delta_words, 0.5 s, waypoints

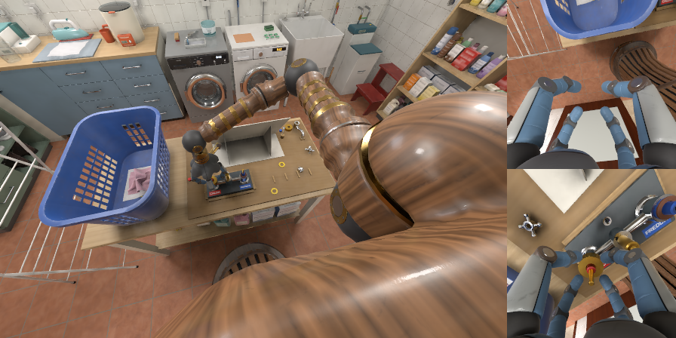R -205 739 394, 1 100 0, 29 0 -96, 55, tips 0 -38 179, 35 1 179, 0 37 179, -38 0 179. L -585 343 17, 0 100 0, 67 0 74, 60, tips 0 40 178, 40 0 178, 0 -40 179, -40 0 178. Base. Head -28 58. Camera 1649, 0 85 52, 100 0 0

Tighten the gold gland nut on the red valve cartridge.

R right 1 down 1 away 2 ccw 54 close 1t500499501i502499500m500500500r500500500 L right 0 open 1t500499501i500500501m500500499r500500501 B500500500 E502500
